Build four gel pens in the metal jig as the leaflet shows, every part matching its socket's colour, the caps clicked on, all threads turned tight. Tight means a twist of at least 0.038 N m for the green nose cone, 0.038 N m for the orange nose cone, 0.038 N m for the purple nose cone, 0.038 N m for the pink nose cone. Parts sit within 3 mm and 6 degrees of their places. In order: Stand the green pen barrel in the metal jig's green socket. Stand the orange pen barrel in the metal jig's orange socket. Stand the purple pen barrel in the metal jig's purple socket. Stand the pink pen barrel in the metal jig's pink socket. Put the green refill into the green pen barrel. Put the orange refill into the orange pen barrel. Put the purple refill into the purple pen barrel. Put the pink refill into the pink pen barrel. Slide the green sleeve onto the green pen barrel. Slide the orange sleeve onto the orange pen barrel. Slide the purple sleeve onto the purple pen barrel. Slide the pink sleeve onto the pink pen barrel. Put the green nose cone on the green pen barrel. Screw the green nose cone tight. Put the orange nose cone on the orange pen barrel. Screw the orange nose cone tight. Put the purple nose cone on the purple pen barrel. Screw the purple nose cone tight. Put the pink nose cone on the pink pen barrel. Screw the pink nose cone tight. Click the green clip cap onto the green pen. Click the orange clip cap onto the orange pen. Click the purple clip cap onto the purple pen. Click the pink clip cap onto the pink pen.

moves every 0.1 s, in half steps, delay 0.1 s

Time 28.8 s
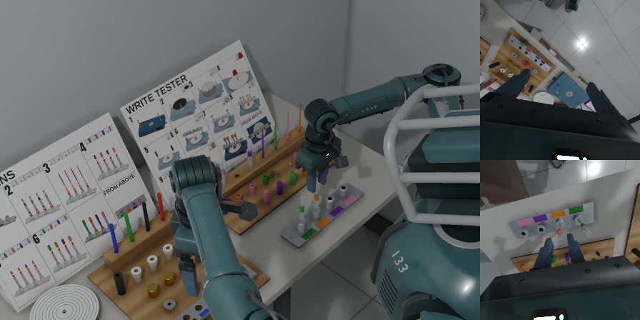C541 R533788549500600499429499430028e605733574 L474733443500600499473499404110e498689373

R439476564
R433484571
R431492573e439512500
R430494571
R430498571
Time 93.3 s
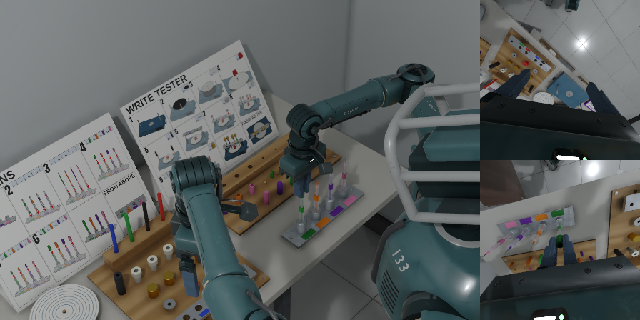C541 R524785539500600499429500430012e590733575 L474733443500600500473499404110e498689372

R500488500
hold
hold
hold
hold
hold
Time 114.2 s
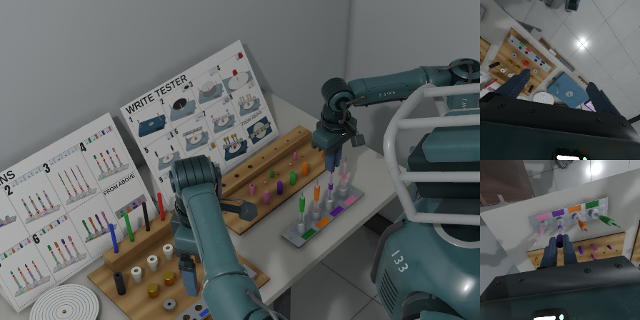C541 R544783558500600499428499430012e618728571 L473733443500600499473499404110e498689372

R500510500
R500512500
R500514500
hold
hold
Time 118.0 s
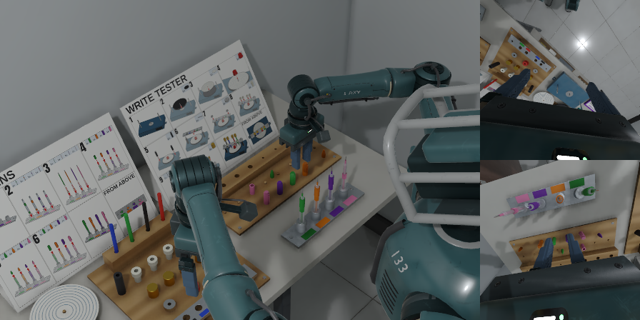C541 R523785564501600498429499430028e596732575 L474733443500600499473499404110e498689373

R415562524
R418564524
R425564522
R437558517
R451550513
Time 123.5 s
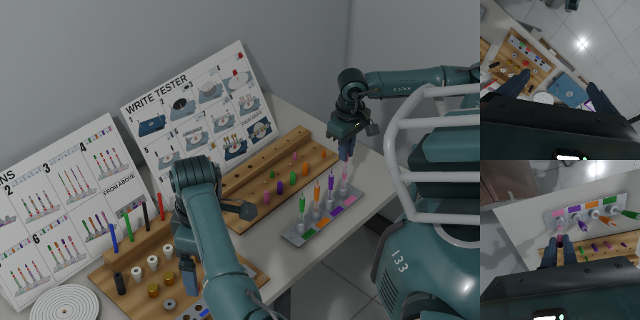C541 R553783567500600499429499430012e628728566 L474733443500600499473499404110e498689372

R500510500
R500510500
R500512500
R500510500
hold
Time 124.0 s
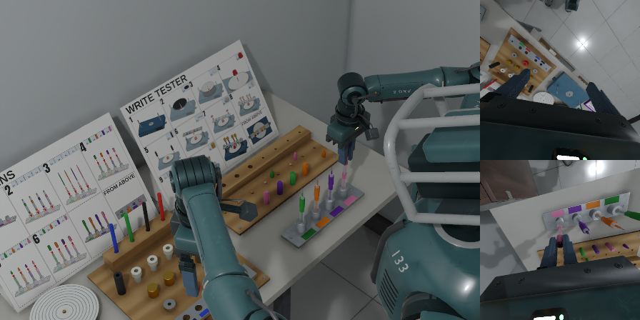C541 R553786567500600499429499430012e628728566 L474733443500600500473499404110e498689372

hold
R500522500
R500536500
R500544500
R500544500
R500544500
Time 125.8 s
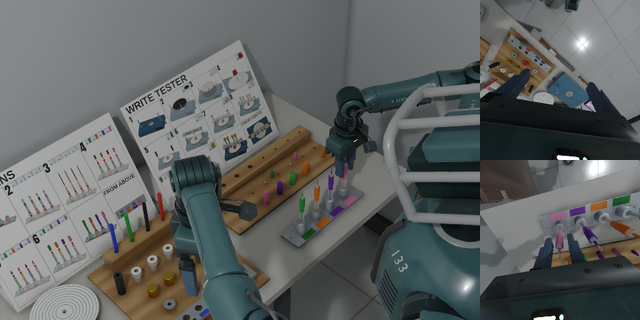C541 R553795567500600500428500430028e627727567 L473733443500600499473499404110e498689373

hold
hold
R500480500500500500496
R500460500
R498446499
R496442502500504500500e499508502
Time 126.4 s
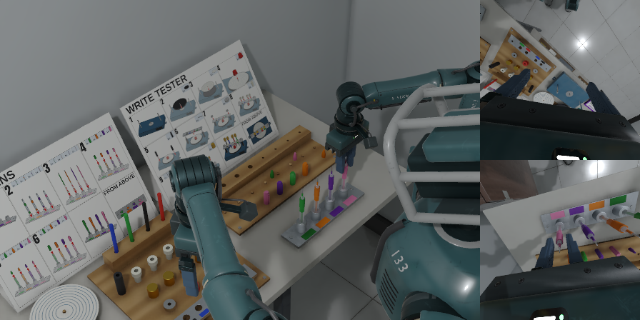C541 R553791567500600500428500430024e627727567 L473733443500600499473499404110e498689373

R473450513500528500500e473512513
R445466524500556500500
R427498532500568500500
R419528535500570500500
R419544535500570500500
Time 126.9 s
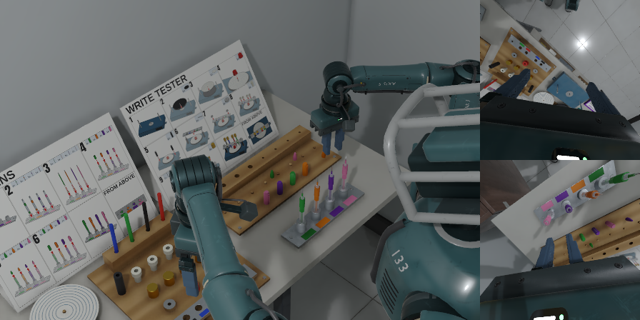C541 R543781572500600500409500458024e618729571 L473733443500600499473499404110e498689372

R420552537500572500500
R423556536502572501500
R426560533502570501500
R427564532502572501500
R431566530502568501500
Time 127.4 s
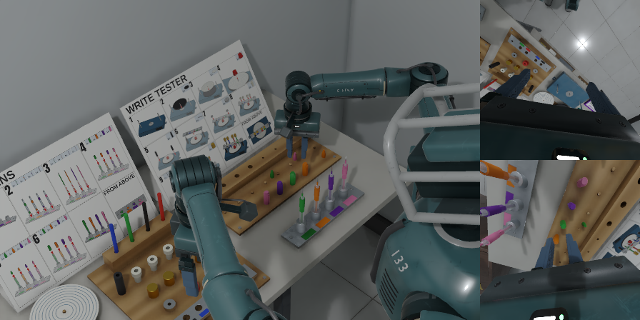C541 R522795582501600499403501523024e596733575 L474733443500600499473499404110e498689372

R442560527500548503500
R456550520500526503500
R475530513502512501500
R493512505
hold
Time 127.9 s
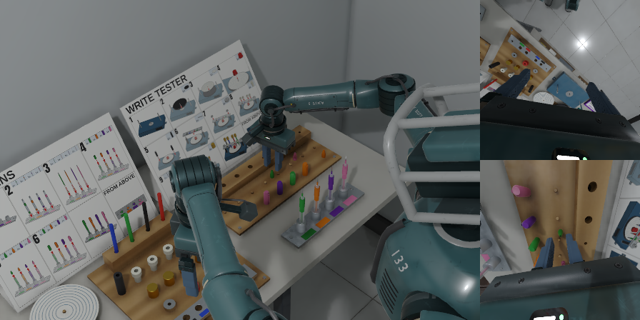C541 R508808588500600500419500558024e580739573 L473733443500600499473499404110e498689372

hold
hold
hold
hold
R500516500
R499532502
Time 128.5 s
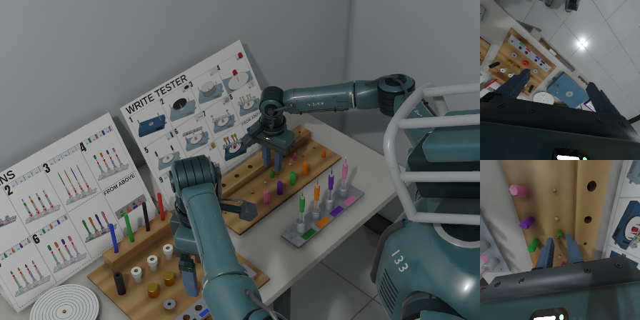C541 R508809588500600500419500558024e580739573 L473733443500600499473499404110e498689372

R499536502
R500530500
R500518500
hold
hold
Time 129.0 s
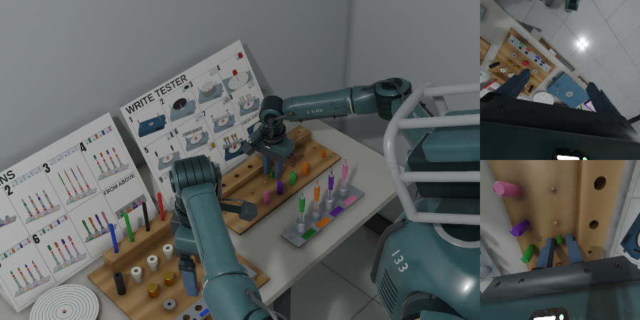C541 R508816588500600500419500558024e579742573 L474733443500600499473499404110e498689372

R500500497500500500483
hold
R500500500
hold
hold
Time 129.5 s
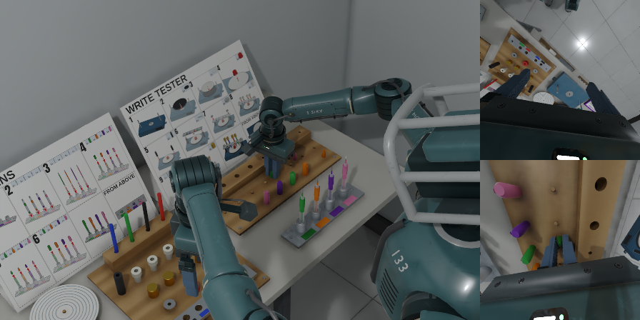C541 R508816588500600500419500558011e579742573 L474733443500600499473499404110e498689372

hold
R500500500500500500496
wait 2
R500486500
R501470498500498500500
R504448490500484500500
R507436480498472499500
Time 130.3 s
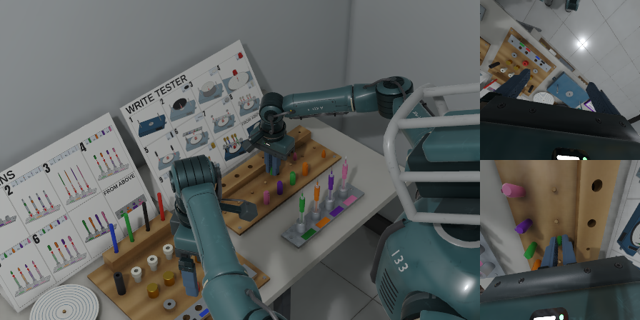C541 R509812587500600500418500557010e580741573 L473733443500600499473499404110e498689372

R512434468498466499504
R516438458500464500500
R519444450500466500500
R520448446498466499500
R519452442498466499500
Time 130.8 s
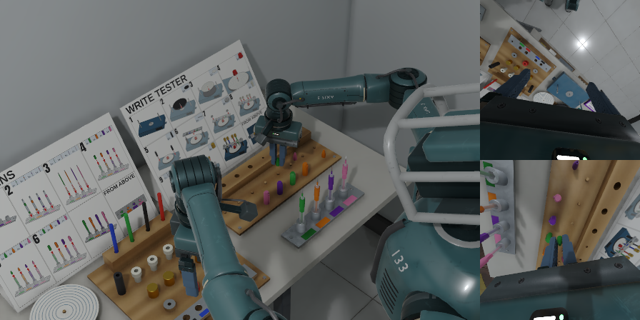C541 R512795577500600500404500528011e586736574 L474733443500600499473499404110e498689372

R520458441500464500500e516482503
R521460439500464500500
R523462438498466499500
R524466433498466499500
R522470435500466500500
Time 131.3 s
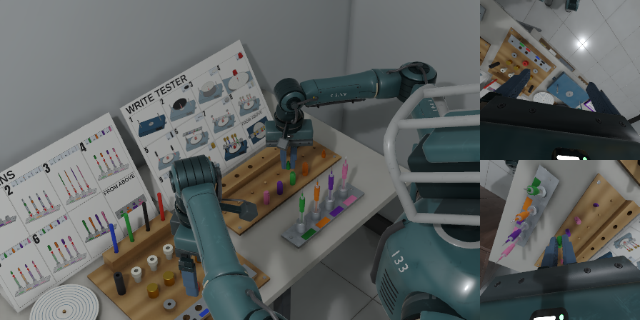C541 R518784560500600499400500495010e591732575 L474733443500600499473499404110e498689373

R525474432498466499500
R522478432498468499500
R520492438500478500500
R518506446500488500500
R511520470
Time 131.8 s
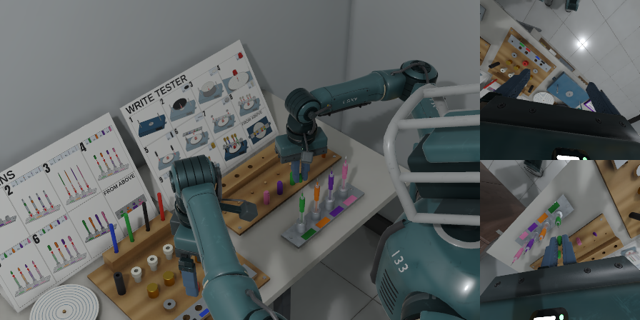C541 R524779542500600499405500469010e591731575 L473733443500600499473499404110e498689373

R504526490
R498528499
R499524502
R499518502
R500510500
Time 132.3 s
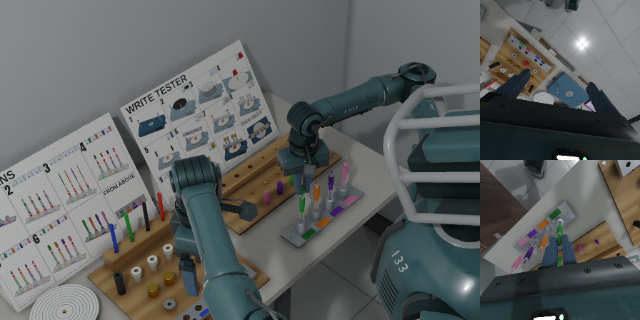C541 R524785539500600499405500468010e590733575 L473733443500600499473499404110e498689373

R500504500
hold
hold
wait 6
R500500500500522500500
R501502498500542500500
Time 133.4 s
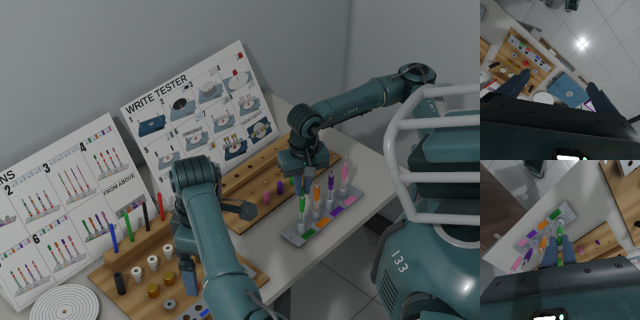C541 R524786539500600499405500470010e591733575 L473733443500600499473499404110e498689373

R501502498500532500500
R500502500500512500500
R500506500
R500508500
R500508500
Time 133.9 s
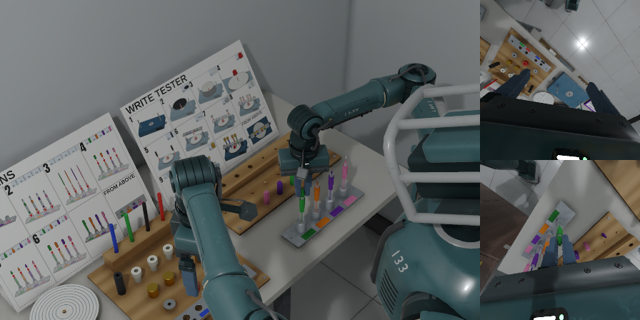C541 R524787539500600499401500489010e591733575 L474733443500600499473499404110e498689373

R500512500
R502512501
hold
hold
hold
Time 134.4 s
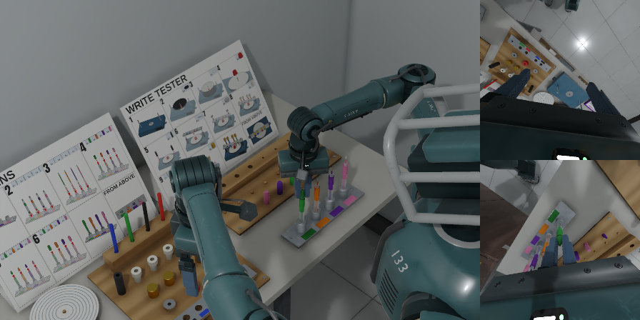C541 R524788539500600499401500489010e591734575 L474733443500600499473499404110e498689373

R501502498500544500500
R503502500498590499500
R503502500498608499500e502494501
R503502500500610500500
R501502498500610500500
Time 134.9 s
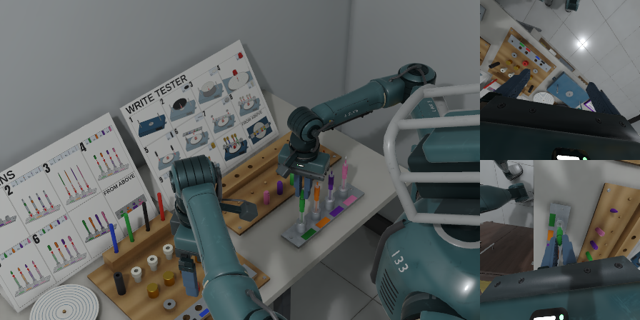C541 R525788539501600499413501549010e591733575 L474733443500600499473499404110e498689373

R501502498500608500500
R501502498500608500500
R501502498500608500500
R501502498500608500500
R500502497500610500500
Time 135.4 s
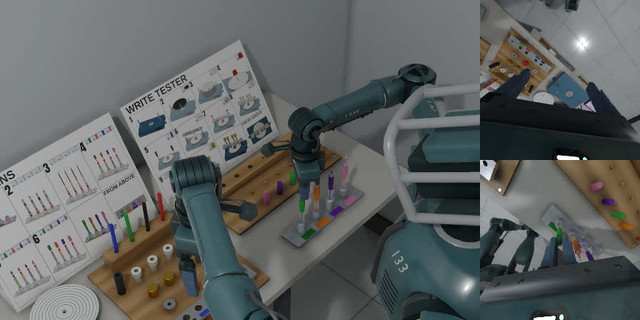C541 R525788539501600499495501600010e591734575 L474733443500600499473499404110e498689373

R500502497500608500500e499494502
R500504497500608500500
R500502497500608500500
R498502499500608500500
R498504499500608500500
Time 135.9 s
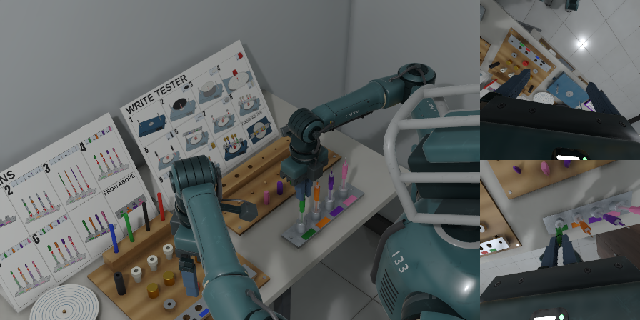C541 R525788538501600499582500557010e590733575 L474733443500600499473499404110e498689373

R498504499500608500500
R498502499500610500500
R497502500500608500500
R499504502500606500500
R499504502500600500500e497494500
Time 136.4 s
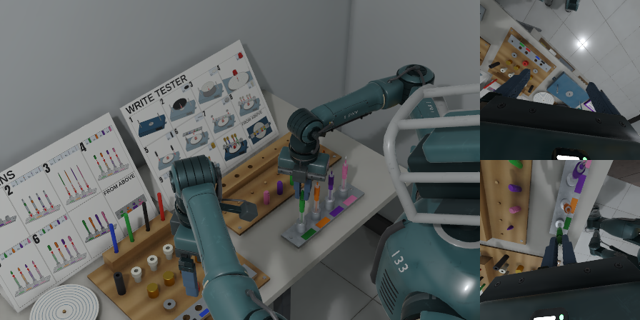C541 R524788538500600499592499461010e590734575 L474733443500600499473499404110e498689373

R499502502498564499500
R500502500498524499500
hold
hold
R500502500500498500510
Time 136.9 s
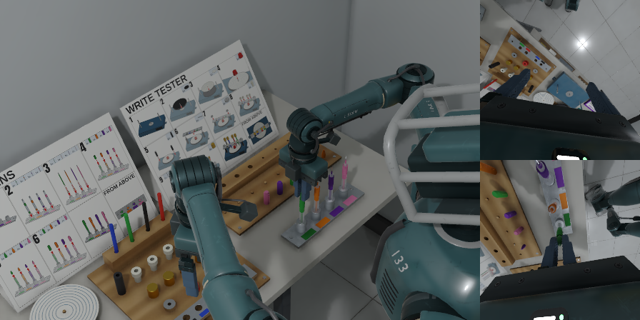C541 R524788538501600499570499429010e590733575 L474733443500600499473499404110e498689373

R500502500500498500505
R500502500
R500500500500500500500
R500500500500492500500
R500500500500454500500
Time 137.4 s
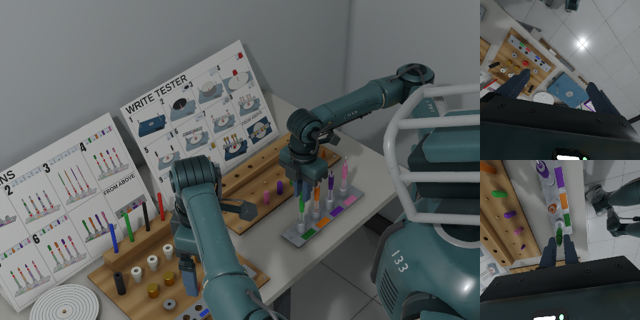C541 R524788538501600499571499430015e590733575 L474733443500600499473499404110e498689372

R500500500500412500500
R502500501500394500500
R502500501500390500500
R502500501500388500500
R500500500500388500500
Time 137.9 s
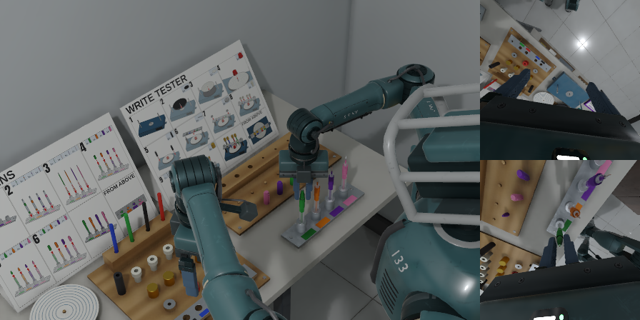C541 R525788538501600499600499507015e590734575 L474733443500600499473499404110e498689372

R500500500502390501500
R502500501500390500500e502494501
R502500501500388500500
R499500502500388500500
R500500500500390500500
